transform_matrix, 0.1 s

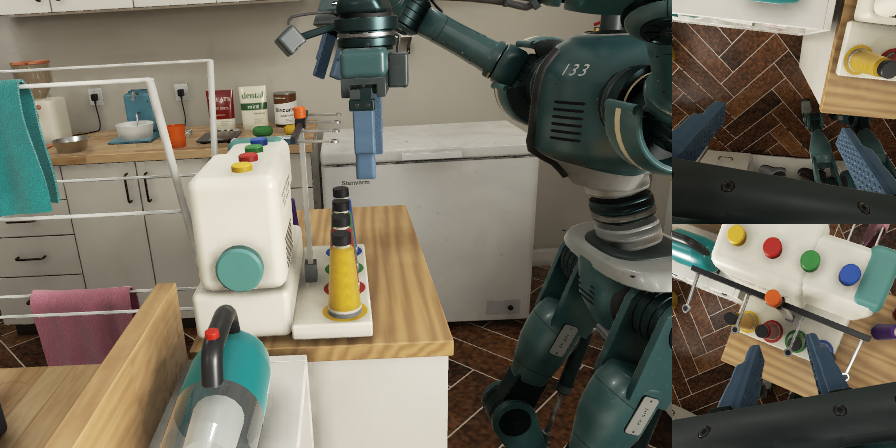R 505 -51 396, 36 20 -91, 44 -90 -2, 42. L 501 306 328, 0 0 -100, -26 -96 0, 110. Base. Camera 618 960 480, -10 -94 -33, -99 13 -5
right matrix: 0.823 0.439 0.360 0.505 0.393 -0.898 0.197 -0.051 0.410 -0.021 -0.912 0.396; gripper: 0.042
left matrix: 0.965 -0.262 -0.003 0.501 -0.262 -0.965 0.003 0.306 -0.004 -0.002 -1.000 0.328; gripper: 0.110
base: 0.000 0.000 0.000

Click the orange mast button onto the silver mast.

right matrix: 0.825 0.439 0.356 0.474 0.393 -0.898 0.195 -0.070 0.406 -0.021 -0.914 0.404
left matrix: 0.965 -0.262 -0.003 0.501 -0.262 -0.965 0.003 0.306 -0.003 -0.002 -1.000 0.328
